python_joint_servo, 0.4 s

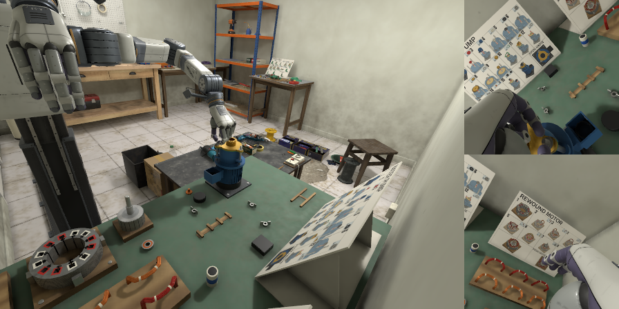R joints 141 -2 -111 103 -80 66 -79, 440 115 430, 0 0 -100, 100 0 0, 96, tips 15 -12 123, 21 106 124, 4 106 125, -13 107 122, -28 104 102. L joints 94 121 -112 121 81 -38 -1, 325 512 192, 1 -4 -100, -100 2 -1, 5, tips 17 -29 107, 19 -56 108, 6 -44 68, -9 -42 60, -21 -40 54. Torso joints 746. Base. Camera 920 115 537, -69 54 -48, 59 81 6
right.servo_j([2.467, -0.039, -1.940, 1.805, -1.402, 1.148, -1.378])
right.gripper.move(0.096)
right.move_thumb(0.015, -0.012, 0.123)
right.move_index(0.021, 0.106, 0.124)
right.move_middle(0.004, 0.106, 0.125)
right.move_ring(-0.013, 0.107, 0.122)
right.move_little(-0.028, 0.104, 0.102)
left.servo_j([1.643, 2.118, -1.948, 2.111, 1.417, -0.667, -0.012])
left.gripper.move(0.005)
left.move_thumb(0.017, -0.029, 0.107)
left.move_index(0.019, -0.056, 0.108)
left.move_middle(0.006, -0.044, 0.068)
left.move_ring(-0.009, -0.042, 0.060)
left.move_little(-0.021, -0.040, 0.054)
torso.move(0.746)
base.move(0.000, 0.000, 0.000)

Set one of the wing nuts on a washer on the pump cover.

left.gripper.move(0.013)
left.move_thumb(0.017, -0.027, 0.107)
left.move_index(0.018, -0.066, 0.108)
left.move_middle(0.006, -0.044, 0.073)
left.move_ring(-0.009, -0.040, 0.063)
left.move_little(-0.021, -0.039, 0.056)
